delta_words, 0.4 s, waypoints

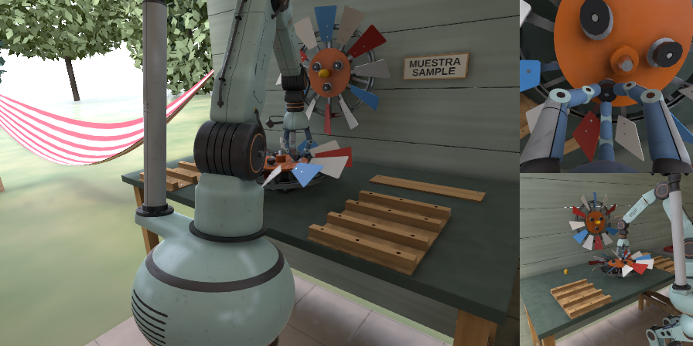R 109 282 1069, 0 100 0, 33 0 94, 22, tips 0 -18 145, 17 10 146, -16 9 145. Base. Camera 390, -2 31 95, 100 6 0

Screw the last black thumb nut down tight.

R left 1 away 1 cw 53 close 15t500526484i467480474m532484476 B500500500
